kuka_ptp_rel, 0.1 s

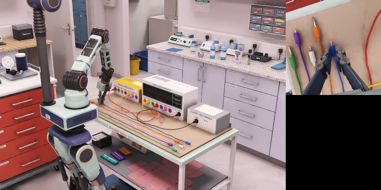R joints -23 51 10 100 28 21 -86, 457 357 35, 0 35 -94, 100 -1 0, 12. Torso joints 432. Base. Camera -983 -1633 1036, 64 68 -36, 73 -69 0

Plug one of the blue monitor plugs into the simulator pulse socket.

PTP_REL {A1 -0.21, A2 -1.51, A3 -0.36, A4 0.51, A5 -0.04, A6 0.76, A7 0.93}
GRIP(0.0)
